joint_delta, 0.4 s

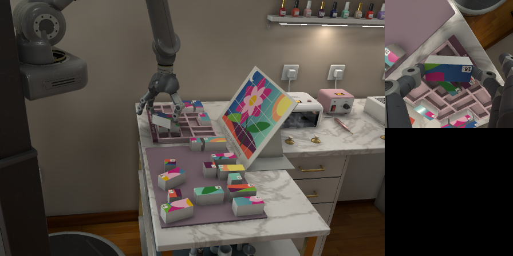R joints 8 41 -1 123 -4 18 -119, 484 -66 114, 0 0 -100, -25 97 0, 81, tips 0 -54 176, 30 96 176, 0 50 178, -30 95 176. Torso joints 868. Base. Camera -403 -1050 717, 66 61 -44, 70 -71 6

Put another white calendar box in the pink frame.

R345557438360585603701485t500510500i500499500m500486499r500500500 T501
